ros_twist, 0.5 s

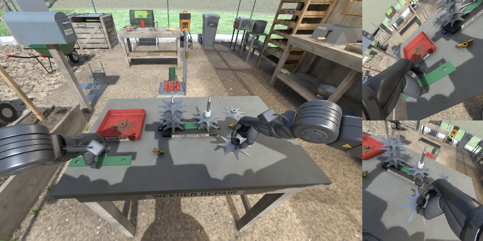R 452 -210 81, -3 34 -94, 100 8 0, 13, tips 15 27 124, 15 65 125, 6 44 66, -9 40 59, -21 40 53. L 412 239 63, 0 0 -100, -100 0 0, 25, tips 15 -26 125, 24 -66 126, 6 -66 126, -10 -43 56, -22 -42 51. Base. Head -3 34. Camera 149 -4 454, 75 -4 -66, -5 -100 1

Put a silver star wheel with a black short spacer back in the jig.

right_twist: {linear: {x: 0.052, y: 0.025, z: 0.215}, angular: {x: 0.00, y: 0.00, z: 0.02}}
right_gripper: {position: 0.000}
right_thumb: {thumb_x: -0.002, thumb_y: 0.000, thumb_z: 0.002}
right_index: {index_x: 0.000, index_y: 0.000, index_z: 0.000}
right_middle: {middle_x: 0.000, middle_y: 0.001, middle_z: -0.004}
right_ring: {ring_x: -0.001, ring_y: 0.002, ring_z: -0.002}
right_little: {little_x: 0.000, little_y: 0.001, little_z: -0.002}
left_twist: {linear: {x: 0.000, y: 0.000, z: 0.000}, angular: {x: 0.00, y: 0.00, z: 0.00}}
left_gripper: {position: 0.010}
left_thumb: {thumb_x: 0.000, thumb_y: 0.000, thumb_z: 0.000}
left_index: {index_x: 0.000, index_y: 0.000, index_z: 0.000}
left_middle: {middle_x: 0.000, middle_y: 0.000, middle_z: 0.000}
left_ring: {ring_x: 0.000, ring_y: 0.000, ring_z: 0.000}
left_little: {little_x: 0.000, little_y: 0.000, little_z: 0.000}
cmd_vel: {linear: {x: 0.000, y: 0.000}, angular: {z: 0.000}}
head: {pan: 0.00, tilt: 0.00}
